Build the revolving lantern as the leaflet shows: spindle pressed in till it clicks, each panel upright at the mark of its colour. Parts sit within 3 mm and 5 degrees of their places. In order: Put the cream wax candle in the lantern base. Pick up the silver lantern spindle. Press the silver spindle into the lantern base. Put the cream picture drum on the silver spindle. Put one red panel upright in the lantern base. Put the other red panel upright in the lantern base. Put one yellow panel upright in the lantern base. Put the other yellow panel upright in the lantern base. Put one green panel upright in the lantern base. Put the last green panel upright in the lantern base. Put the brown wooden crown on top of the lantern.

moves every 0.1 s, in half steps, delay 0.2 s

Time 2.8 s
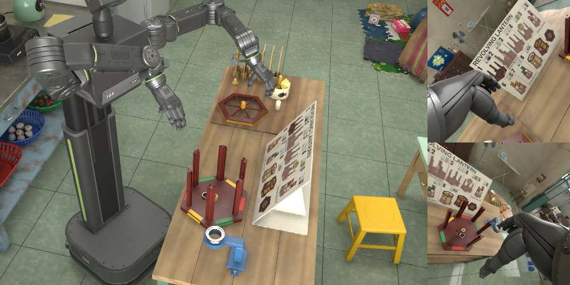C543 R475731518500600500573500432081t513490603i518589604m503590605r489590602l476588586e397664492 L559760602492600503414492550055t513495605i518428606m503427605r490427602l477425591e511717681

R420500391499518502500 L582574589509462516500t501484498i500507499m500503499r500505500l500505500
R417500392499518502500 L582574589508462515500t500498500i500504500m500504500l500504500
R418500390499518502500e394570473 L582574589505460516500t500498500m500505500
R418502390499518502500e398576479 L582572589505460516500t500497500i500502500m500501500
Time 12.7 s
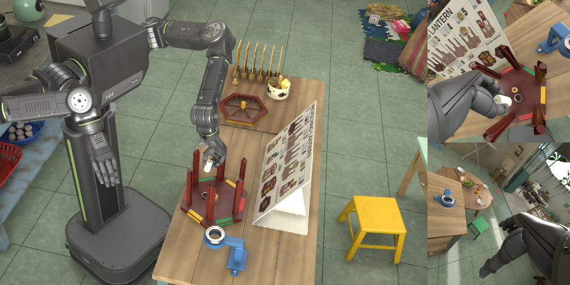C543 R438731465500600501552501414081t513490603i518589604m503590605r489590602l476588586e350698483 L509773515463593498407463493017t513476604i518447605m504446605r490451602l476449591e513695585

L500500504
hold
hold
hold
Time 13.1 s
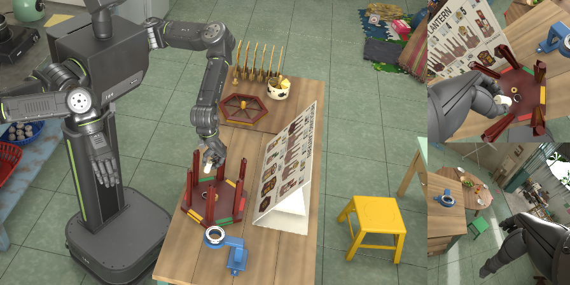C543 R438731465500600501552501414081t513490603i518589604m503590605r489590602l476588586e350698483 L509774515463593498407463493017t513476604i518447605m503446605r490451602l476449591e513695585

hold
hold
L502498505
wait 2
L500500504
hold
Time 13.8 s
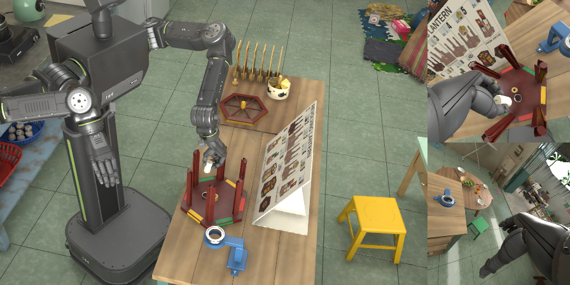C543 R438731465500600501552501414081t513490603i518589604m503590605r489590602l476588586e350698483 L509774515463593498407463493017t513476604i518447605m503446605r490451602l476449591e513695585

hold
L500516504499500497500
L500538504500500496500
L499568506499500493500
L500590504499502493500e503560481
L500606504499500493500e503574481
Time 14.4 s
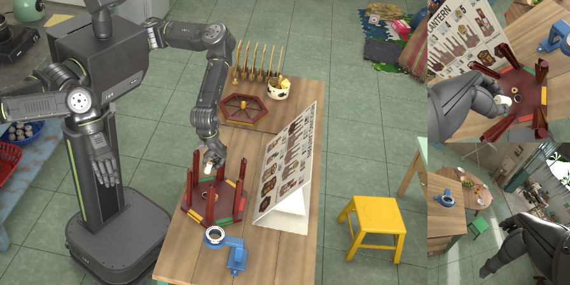C543 R438731465500600501552501414081t513490603i518589604m503590605r489590602l476588586e350698483 L510778516464593498407464493017t513476604i518447605m503446605r490451602l476449591e513697584

L500608504t500494499e508594486
L498598504499500497500t500493498
L498582504t500492498m500504498e505580496
L498562504i500504499e501562498
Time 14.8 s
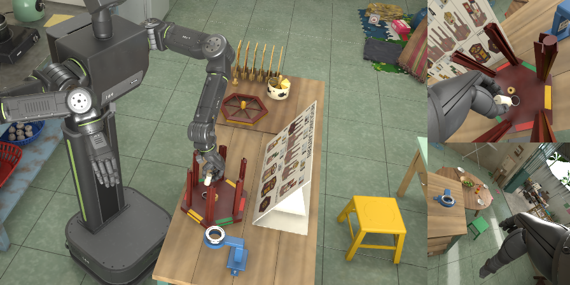C543 R438731465500600501552501414081t513490603i518589604m503590605r489590602l476588586e350698483 L510794516467594498406467493017t513476604i518447605m503446605r490451602l476449591e514711581

L498544504t500493498e500546500
L498530504e500536500
L501520503e498522499
L501514503
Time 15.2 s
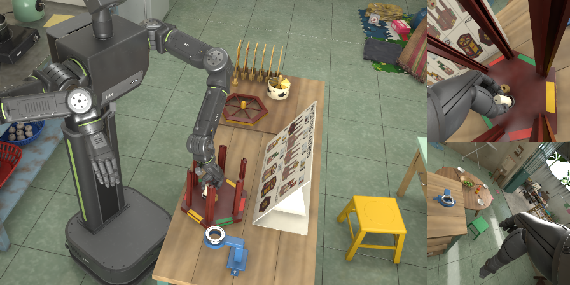C543 R438731465500600501552501414081t513490603i518589604m503590605r489590602l476588586e350698483 L510805516467595498406467494016t513475604i518447605m503446605r490451602l476449591e514719581

L501508503
hold
hold
hold
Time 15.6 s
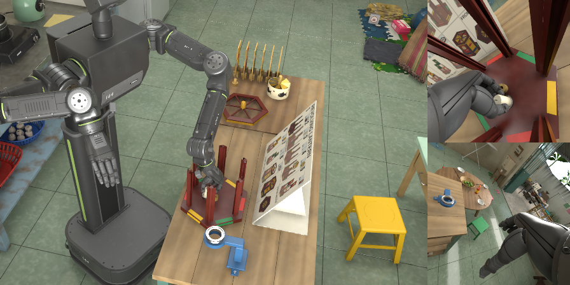C543 R438731465500600501552501414081t513490603i518589604m503590605r489590602l476588586e350698483 L510807516468595498406467494016t513475604i518447605m503446605r490451602l476449591e514721581

Lt500495499i500503499m500503499
Lt500498500i500501500m500501500
Lt500501500i500499500m500499500r500499500
Lt500501500i500498500m500499500r500498500l500498500
Lt500502500i500498500m500498500r500497500l500497500
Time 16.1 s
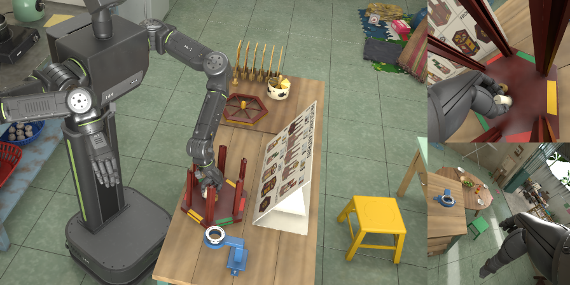C543 R438731465500600501552501414081t513490603i518589604m503590605r489590602l476588586e350698483 L510807516468595498406467494017t513476604i518447605m503446605r490451602l476449591e514721581

Lt500502500i500497500m500497500r500497500l500496500
Lt500505500i500495500m500494500r500493500l500493500
Li500495500r500491500l500490500
L498498504r500491500
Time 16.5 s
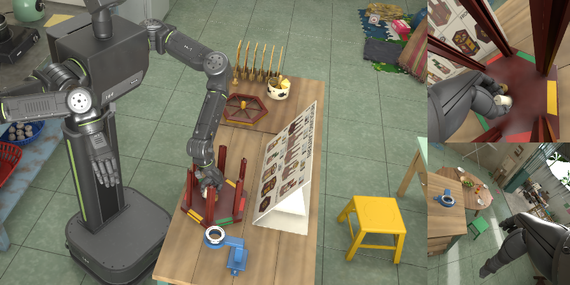C543 R438731465500600501552501414081t513490603i518589604m503590605r489590602l476588586e350698483 L510807516468595498406467494023t513479604i518443605m503443605r490448602l476446592e514721581

Lt500502500i500498500
hold
L501496503
L501492503
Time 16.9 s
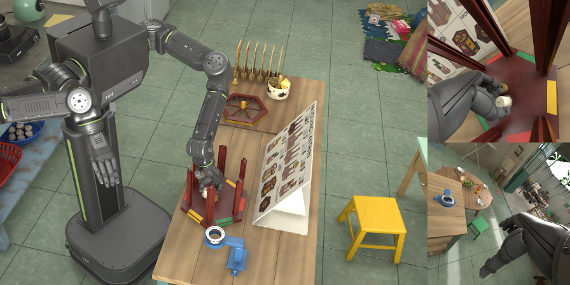C543 R438731465500600501552501414081t513490603i518589604m503590605r489590602l476588586e350698483 L510807516468595498406468494031t513483604i518439605m503439605r490438602l476437592e514721581

L501476503
L498456504
L498430504
L499406502e509446514
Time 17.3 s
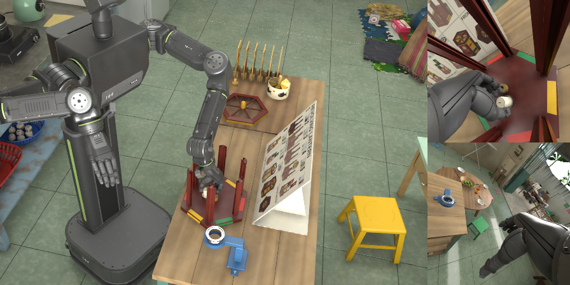C543 R438731465500600501552501414081t513490603i518589604m503590605r489590602l476588586e350698483 L510805516468595498406467494032t513483604i518439605m503439605r490438602l476437592e515719582

L501392503e508438515
L499386502e500422513
L500386504e493414512
L500386504e490418510
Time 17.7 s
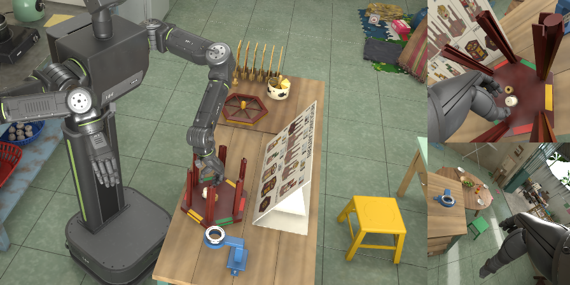C543 R438731465500600501552501414081t513490603i518589604m503590605r489590602l476588586e350698483 L510793516468595497406468494032t513483604i518439605m503439605r490438602l476437592e516712584

L500398504e487426511
L500414504e485436508
L498438504e486454504
L499458502e490472502
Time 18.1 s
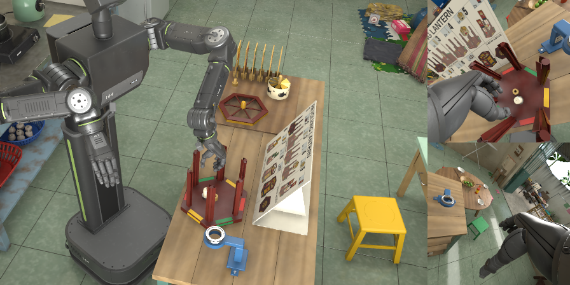C543 R438731465500600501552501414081t513490603i518589604m503590605r489590602l476588586e350698483 L510775516468595497406468494032t513483604i518439605m503439605r490438602l476437592e515698586

Le496490500
hold
L500496504
hold
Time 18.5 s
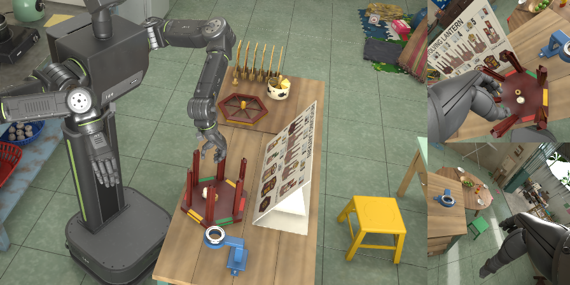C543 R438731465500600501552501414081t513490603i518589604m503590605r489590602l476588586e350698483 L510766516468595498406468494032t513483604i518439605m503439605r490438602l476437592e513692587

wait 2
Lt500501500i500498501
Lt500506501i499491502m500508495r500505498l501501500
Lt500516501i497482501m501521481r501516489l503512497
Lt500523500i495479499m502522468r501526473l506528484
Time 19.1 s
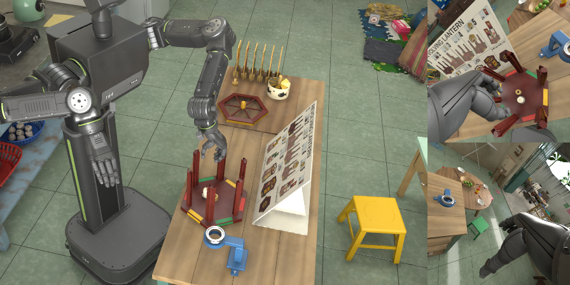C543 R438731465500600501552501414081t513490603i518589604m503590605r489590602l476588586e350698483 L510766516468595498406467494034t513485605i518435606m503441604r490439602l477437592e514692587

Lt500521498i496482497m503514466r501522462l505528469
Lr501511470l504515465
Lm500502492l501503478
Lm500500496l500500489
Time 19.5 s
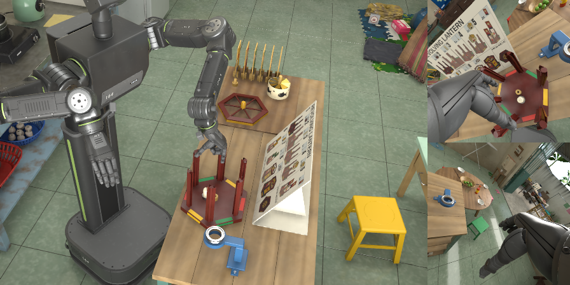C543 R438731465500600501552501414081t513490603i518589604m503590605r489590602l476588586e350698483 L510766516468595498406467494059t513509604i513412604m505463566r491467563l482468562e514692587

Lr500500498
L506498514500504500500t500492500i499505501r500499496
L517500532500510500500t500488497i499510498l500500499
L532500560499518497500t500486490i500511495
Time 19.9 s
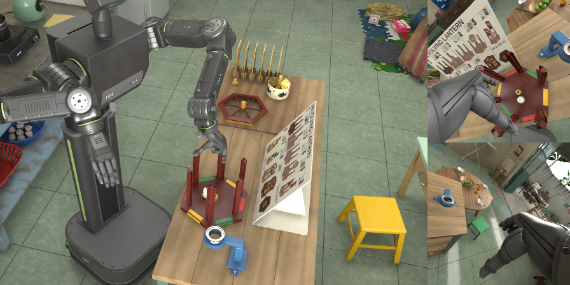C543 R438731465500600501552501414081t513490603i518589604m503590605r489590602l476588586e350698483 L510766516468595498406467494060t513510603i513411604m505463562r491467559l482468551e514692587

L550500590498526495500t500487487i500512488e539480584
L562498610499534493500t501489490i501511489
L565498621499538493500t501489495i501510493
L565500625499540493500t501490498i501510497
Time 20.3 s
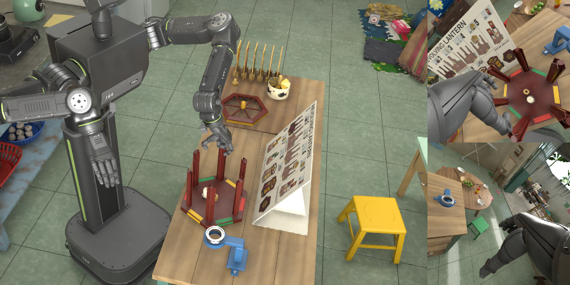C543 R438731465500600501552501414081t513490603i518589604m503590605r489590602l476588586e350698483 L517766528470595501405470507031t513490592i513430594m505463562r491466556l482468550e520689600

L564500627499540493500t501488500i501510500e532502640
L561502628498540495500i501511500e526518650
L558502629498540495500i500505500e518534657
L557504630498540495500t500497500i500504500e510556664
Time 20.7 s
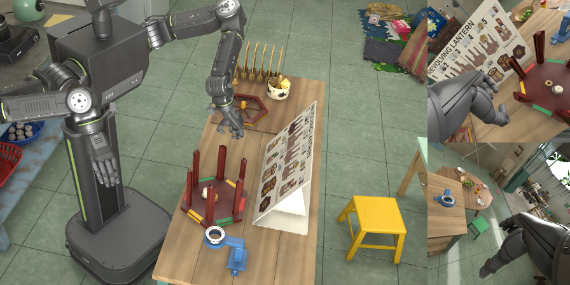C543 R438731465500600501552501414081t513490603i518589604m503590605r489590602l476588586e350698483 L528766549475597507408474528012t514477591i514443592m505463562r491466556l482468550e525689623

L555504631499540493500t499506499i500503499e496566665
L552504632499540493500t499504500i500502500e480576664
L548504635497540494500t500499500e462582661
L544504634497538494500t500498499i500502499r500500499l500499499e445582659
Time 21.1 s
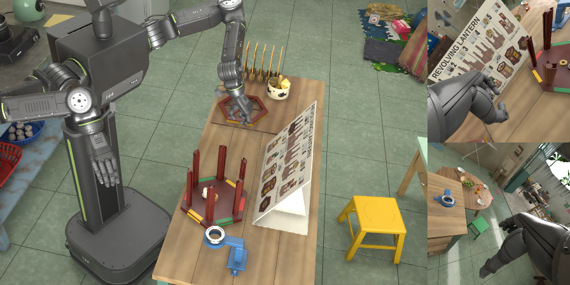C543 R438731465500600501552501414081t513490603i518589604m503590605r489590602l476588586e350698483 L537767570480597511416478549011t514479591i515447591m505463562r491466556l482468550e525699651

L540504637497534494500t501499500i500499500r501500500l500499500e431580642
L537504640497526494500t500499500i500501500r501500500
L532504640497518494500t501497499i501503499m500500499r500500499l500500499
L527504641497510494500t500499500i500501500m499500500r499500500l500501500
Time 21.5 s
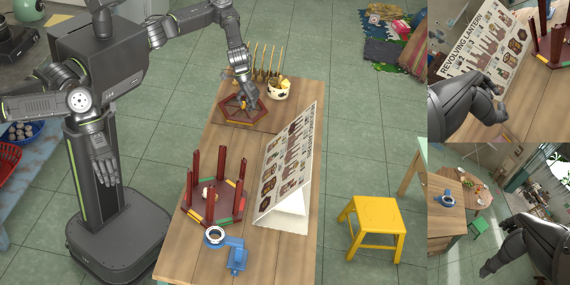C543 R438731465500600501552501414081t513490603i518589604m503590605r489590602l476588586e350698483 L543768590485598511426481564009t514477590i515447591m505463562r492466555l482467550e518709671

L521506643497504494500t500499500i499499500
L517504643497502494500i499498501m500500501
L512504643496500495500
L508504642497500496500i500499500
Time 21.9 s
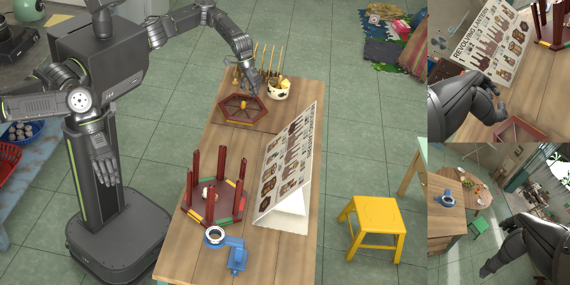C543 R438731465500600501552501414081t513490603i518589604m503590605r489590602l476588586e350698483 L548769613490599509429486569007t514475590i515448591m505463562r491466555l482468550e502722689

L505504643497500496500
L501504643497500496500
L496504643496500495500
L493504644496500495500e411516523
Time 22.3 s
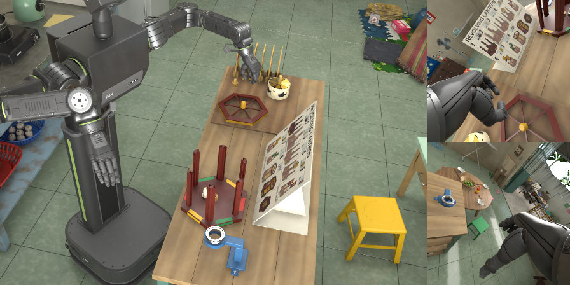C543 R438731465500600501552501414081t513490603i518589604m503590605r489590602l476588586e350698483 L550769639493600506429490570007t514475590i515447592m505463563r491466555l482468550e480733700

L489504644497500494500e419498520
L486504645498500495500e428494516
L485504644497500494500e436486514
L485502644e450486509
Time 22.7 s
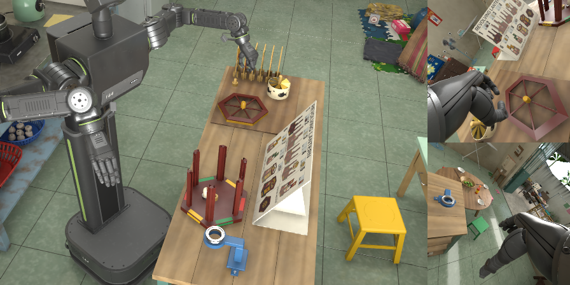C543 R438731465500600501552501414081t513490603i518589604m503590605r489590602l476588586e350698483 L549770659495600503429494570007t514475590i515447592m505463563r491466555l482468550e469735702

L483504643496498495500e457478509
L482506631496498495500e467476507
L485506610e475480505
L489510580499500497500e486478504
